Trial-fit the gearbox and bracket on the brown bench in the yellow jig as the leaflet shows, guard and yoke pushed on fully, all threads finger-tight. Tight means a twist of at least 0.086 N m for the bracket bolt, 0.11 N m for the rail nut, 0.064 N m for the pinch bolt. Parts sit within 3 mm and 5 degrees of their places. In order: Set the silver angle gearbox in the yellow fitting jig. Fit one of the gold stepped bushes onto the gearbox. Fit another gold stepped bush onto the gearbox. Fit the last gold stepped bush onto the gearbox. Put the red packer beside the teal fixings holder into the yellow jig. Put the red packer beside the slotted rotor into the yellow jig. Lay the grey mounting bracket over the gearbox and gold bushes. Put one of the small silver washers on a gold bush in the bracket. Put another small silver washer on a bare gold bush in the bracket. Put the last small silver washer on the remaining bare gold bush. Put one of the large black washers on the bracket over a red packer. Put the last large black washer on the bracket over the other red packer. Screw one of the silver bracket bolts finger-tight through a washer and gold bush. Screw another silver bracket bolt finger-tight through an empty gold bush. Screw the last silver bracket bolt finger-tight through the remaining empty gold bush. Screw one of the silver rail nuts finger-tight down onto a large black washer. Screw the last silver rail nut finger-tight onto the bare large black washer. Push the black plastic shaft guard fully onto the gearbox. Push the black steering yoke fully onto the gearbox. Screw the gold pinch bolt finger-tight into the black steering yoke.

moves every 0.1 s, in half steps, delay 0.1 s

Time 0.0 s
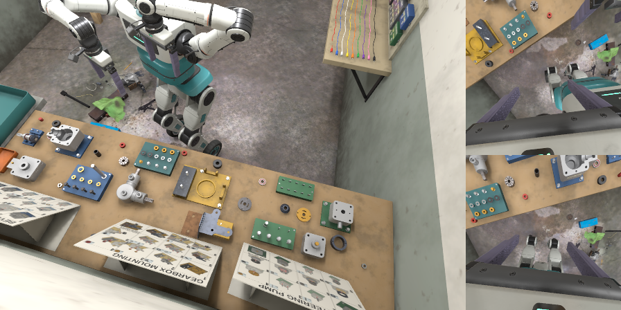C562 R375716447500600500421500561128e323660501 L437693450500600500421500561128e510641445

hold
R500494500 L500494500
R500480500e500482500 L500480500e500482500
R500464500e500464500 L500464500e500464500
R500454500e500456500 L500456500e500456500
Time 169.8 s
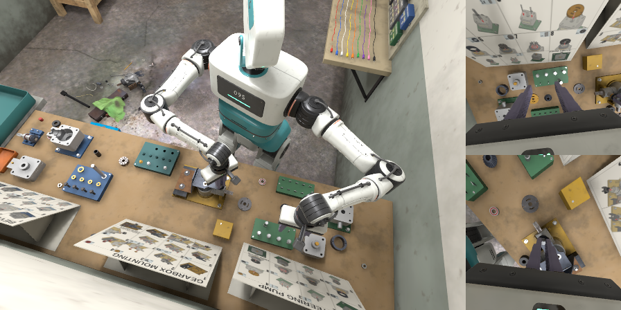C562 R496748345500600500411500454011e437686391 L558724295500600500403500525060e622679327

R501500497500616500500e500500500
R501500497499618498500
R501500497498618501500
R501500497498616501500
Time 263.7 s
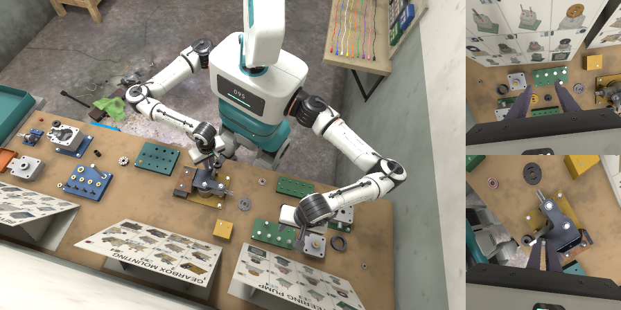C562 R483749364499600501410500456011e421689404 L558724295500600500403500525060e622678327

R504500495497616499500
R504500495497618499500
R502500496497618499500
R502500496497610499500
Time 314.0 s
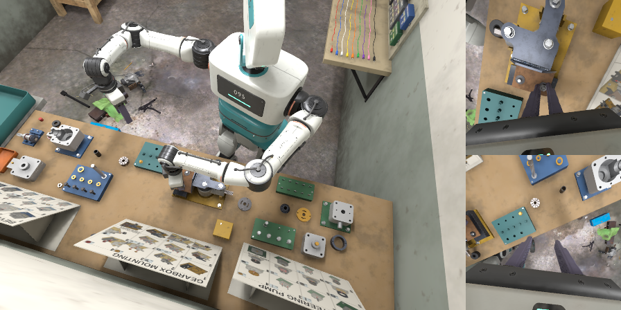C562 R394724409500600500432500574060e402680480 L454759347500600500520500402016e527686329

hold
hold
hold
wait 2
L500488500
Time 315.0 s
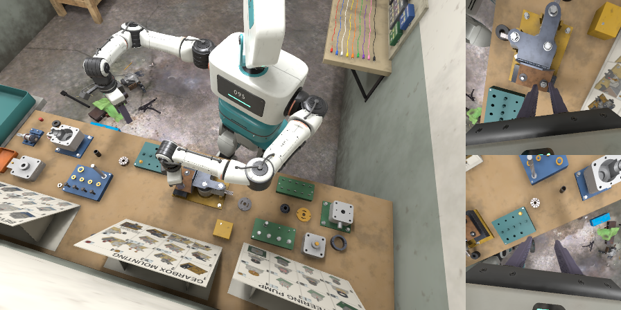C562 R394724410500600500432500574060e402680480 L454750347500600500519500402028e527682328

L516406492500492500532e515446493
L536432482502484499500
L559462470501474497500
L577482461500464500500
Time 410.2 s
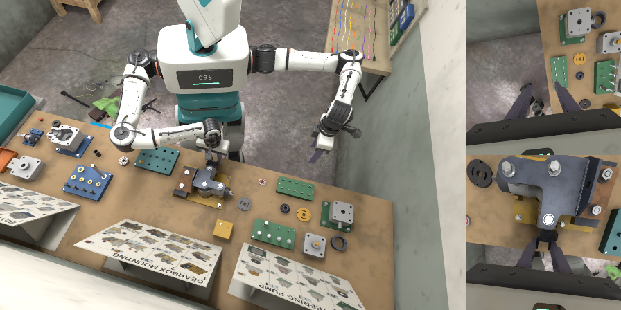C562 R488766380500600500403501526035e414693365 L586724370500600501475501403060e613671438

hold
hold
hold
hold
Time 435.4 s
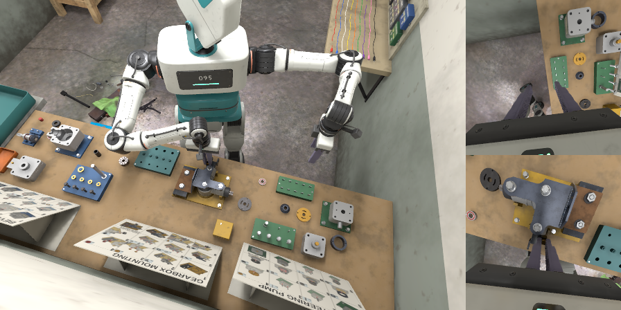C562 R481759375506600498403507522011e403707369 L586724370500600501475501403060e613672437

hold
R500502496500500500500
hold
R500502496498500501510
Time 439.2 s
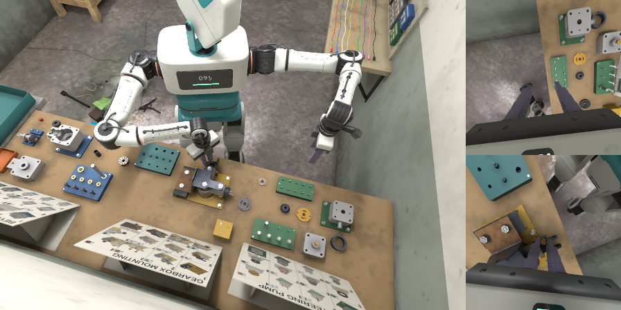C562 R481759375506600498575497566011e402690366 L586724369500600501475501403060e613672437

hold
R500500500500508500500
R500500500503546498500
R500500500506588498500
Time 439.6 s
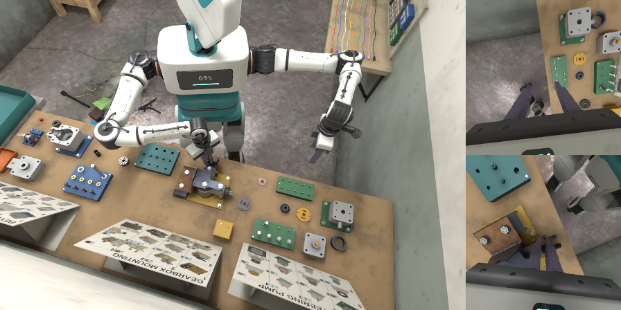C562 R481759375506600498579496561011e402690366 L586724369500600501475501403060e613672437

R500500500506608498500e500504500
R500500500506610498500
R500500500506610498500
R500500500506612498500
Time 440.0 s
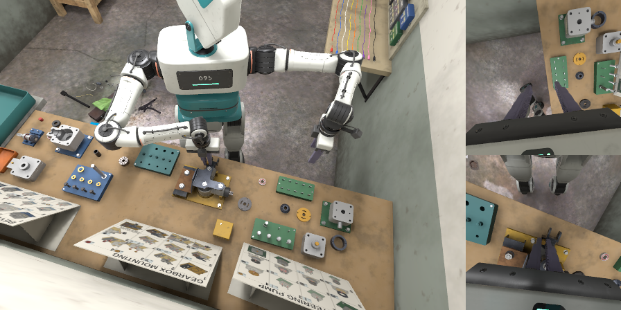C562 R480759375506600498599494486011e402692366 L586724369500600501475501403060e613672437

R500500500506612498500
R502500499508610497500
R502500499507610496500
R502500499505612497500
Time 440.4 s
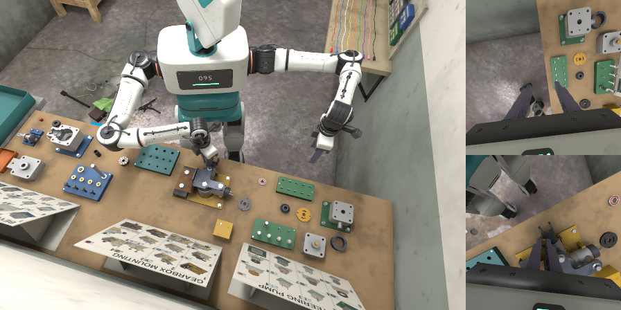C562 R480759375506600499556496417011e402696367 L586724369500600501475501403060e613672437

R502500499506612498500
R503500498506610498500e501512502
R503500498505610497500
R503502498505612497500
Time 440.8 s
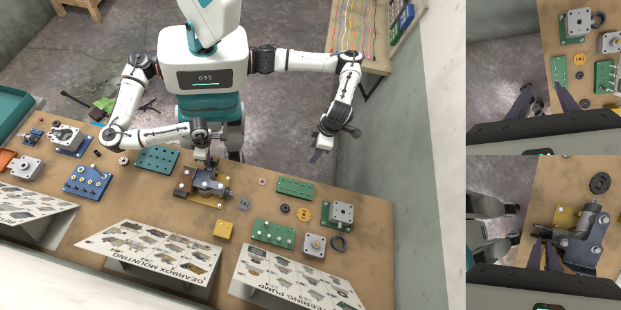C562 R480759375505600499476500403011e402699367 L586724369500600501475501403060e613672437

R502502496507612496500
R502502496507612496500e498514504
R502502496505612497500
R502502496506612498500
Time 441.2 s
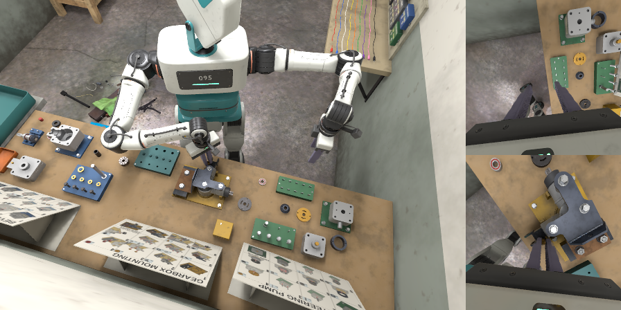C562 R481759375506600499412505453011e403703368 L586724370500600501475501403060e613672437

R501502497505610497500
R500502496505604497500
R500502496503566498500
hold
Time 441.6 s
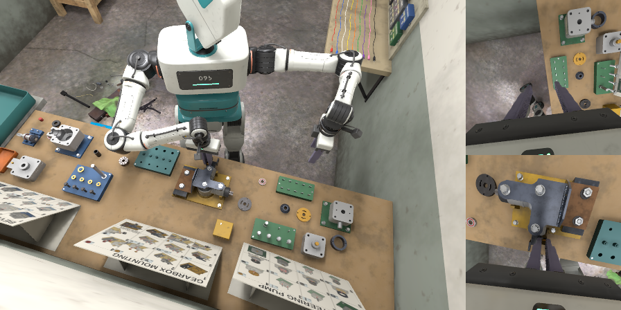C562 R481759375506600498404506528011e403707369 L586724370500600501475500403060e613672437

hold
R500502496500500500500
hold
R500500496500500500510
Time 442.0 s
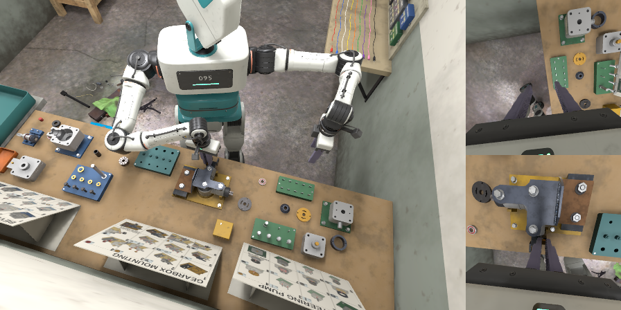C562 R481759375506600499406506532011e403708369 L586724370500600501475500403060e613672437

R500500496498500501507
hold
R500502500500498500500
R500500500500490500500
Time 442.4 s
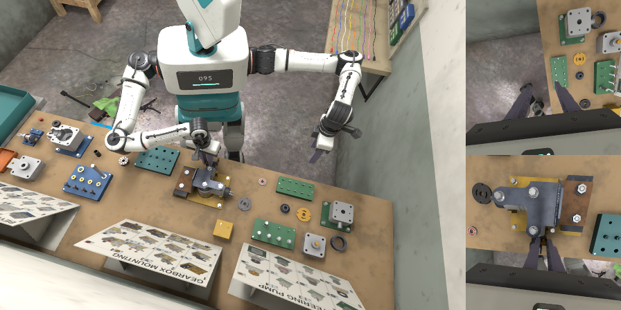C562 R481759374506600498406506532018e404708369 L586724369500600501475501403060e613672437

R498494501497452499500
R498490501494412502500
R500492500492394503500
R500498500494390502500e498474494
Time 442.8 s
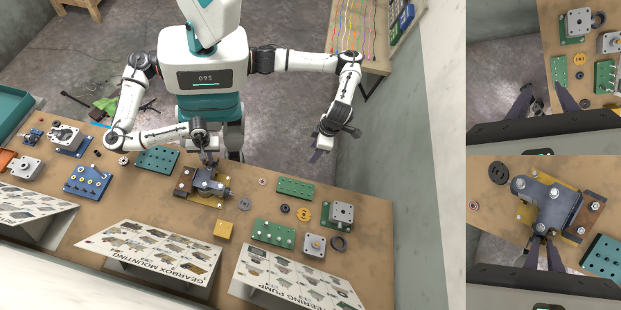C562 R480758375506600498401506488018e403706369 L586724369500600501475501403060e613672437

R500500500494388502500
R500500500494388502500
R500500500492390503500
R500500500492390503500
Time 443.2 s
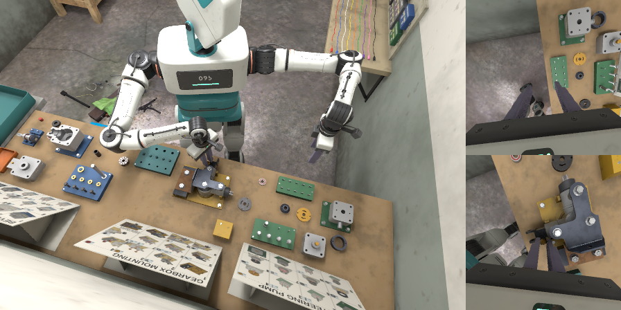C562 R481758375506600498443502418018e402701368 L586724369500600501475501403060e613672437

R500500500492388503500
R500500500494388502500
R500500500494390502500e498480497
R500500500492390503500
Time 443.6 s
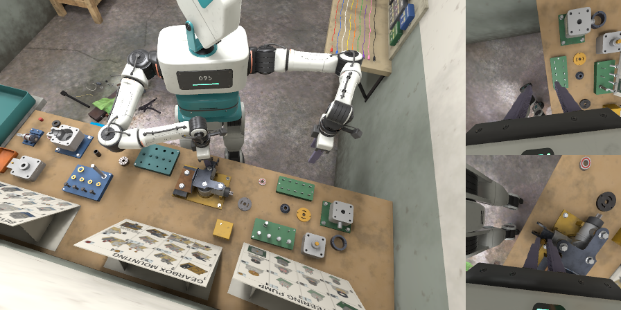C562 R481758375506600498522497403018e402698367 L586724369500600501475501403060e613672437

R500500500492388503500
R500500500494388502500
R500500500494390502500
R500500500494390502500
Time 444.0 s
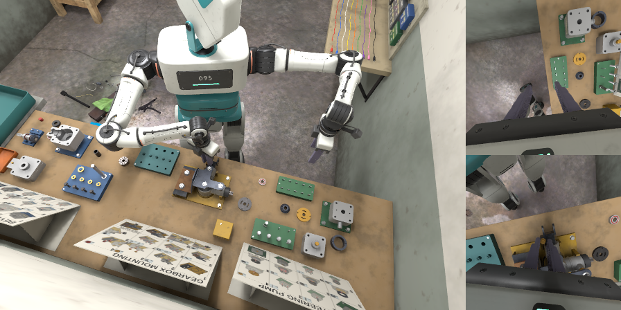C562 R481758374506600498587494452018e402694366 L586724369500600501475501403060e613672437

R500500500492388503500
R500500500492388503500e501480497
R500504500494390502500
R502510499494398502500
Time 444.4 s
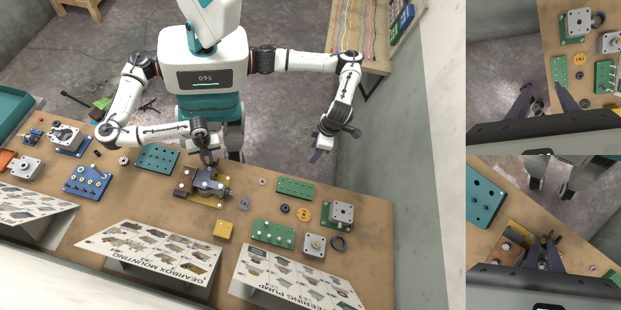C562 R481758375506600498594495533018e402691366 L586724369500600501475501403060e613672437

R500508500496436500500
R500502500499476498500
hold
hold
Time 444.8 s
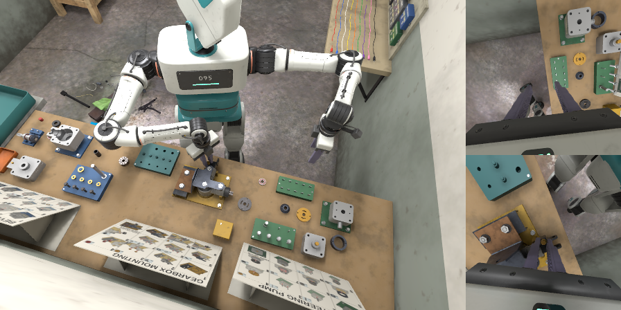C562 R481759374507600498574496567018e402691366 L586724369500600501475501403060e613672437

R500500500500502500482
hold
hold
hold
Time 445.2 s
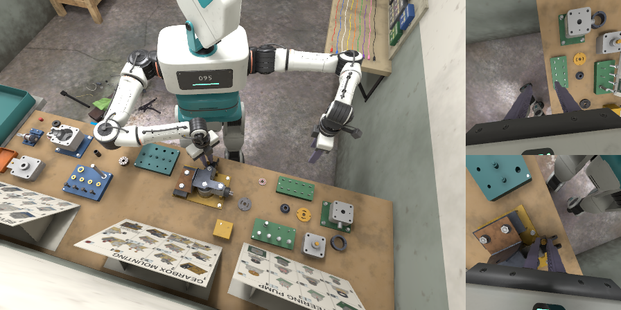C562 R481759375507600498575496566018e402691366 L586724369500600501475501403060e613672437

hold
hold
R500500500500506500500
R500500500503546501500
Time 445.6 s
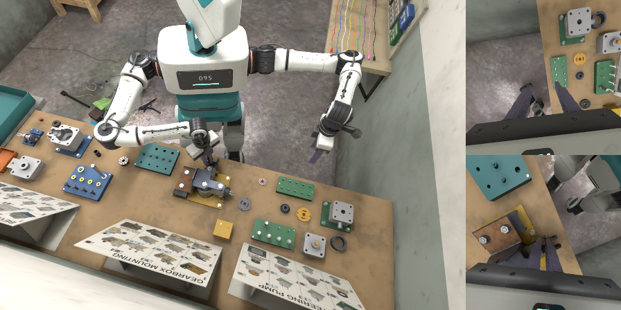C562 R481759375507600498575496566011e402691366 L586724369500600501475501403060e613672437

R500500500504588500500
R500500500506608498500
R500502500508610497500
R500502500508610497500
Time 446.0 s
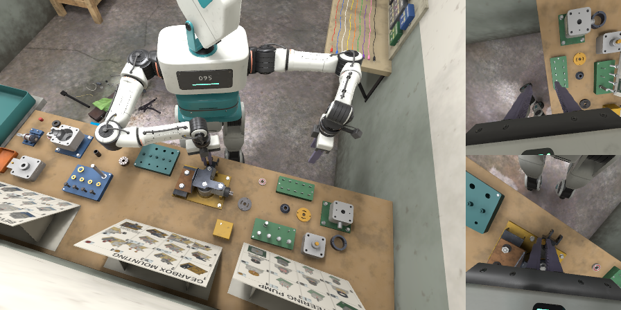C562 R481759375506600498600494507011e402693366 L586724369500600501475501403060e613672437

R500500500506612498500e503506501
R502500499506612498500
R502502499506610498500
R501502497506610498500
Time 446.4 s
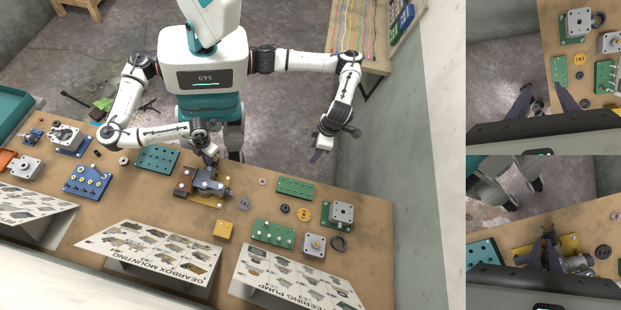C562 R481759375506600498572494431011e402695367 L586724370500600501475501403060e613672437

R501502497508612497500
R501502497506612498500
R502502496506612498500
R502502496505612497500
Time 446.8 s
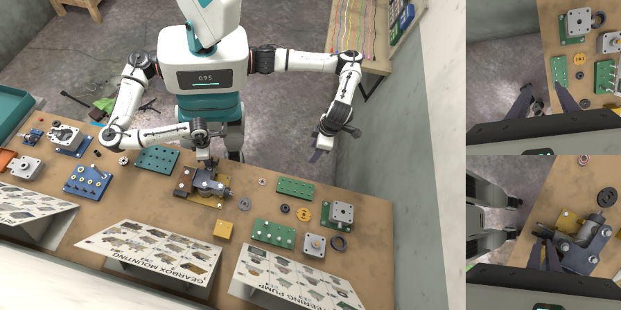C562 R480759375506600499497499400011e402699367 L586724369500600501475501403060e613672437

R502502496505612497500e498516504
R502502496506610498500
R502502496506610498500
R502502496505612497500
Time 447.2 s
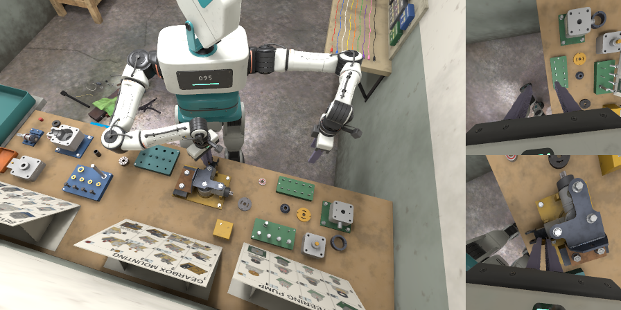C562 R480759375506600499424503435011e403703368 L586724370500600501475501403060e613672437

R501502497505612497500
R501502497505612497500e502518506
R501502497505604497500
R501502497503564498500
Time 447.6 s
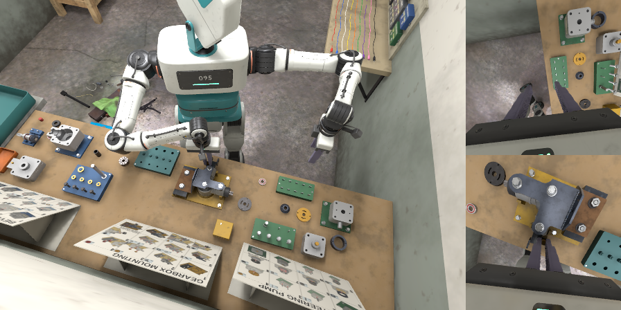C562 R481759375506600498401506513011e403707369 L586724369500600501475500403060e613672437

R500502496502524499500
hold
hold
R500502496500500500510
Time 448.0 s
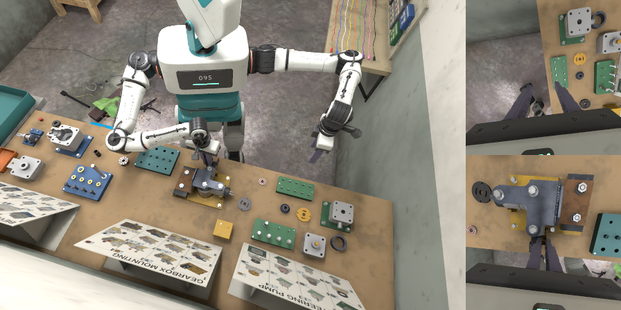C562 R481759375506600498406507532011e403709370 L586724370500600501475501403060e613672437

R500502496500498500507
hold
hold
R500500500498492501500
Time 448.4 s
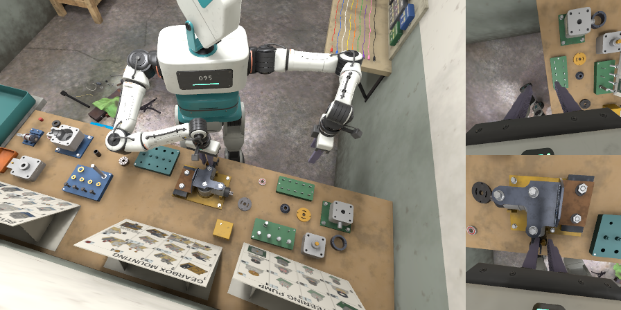C562 R481759374506600499405507532018e403709370 L586724369500600501475501403060e613672437

R501494502496454500500
R501488502494412502500
R498492501494392502500
R500498500494390502500
